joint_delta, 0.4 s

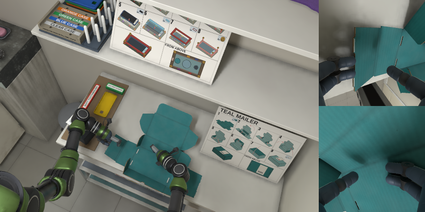R joints -10 8 72 71 -51 87, 583 -2 20, 30 39 -87, -33 -81 -48, 43, tips 0 -31 129, 12 30 130, -12 30 131. L joints 20 19 62 64 -106 73, 538 222 46, -1 -46 -89, -3 -89 46, 49, tips 0 33 130, 12 -33 130, -12 -34 130. Torso joints 721. Base. Camera 100 -142 1407, 48 15 -87, 39 -92 5

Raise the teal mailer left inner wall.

R505500468554501441504t500499500i500501500m500508503 L497502496509499503482t500500500i500507499m500508499 T499 B500500500
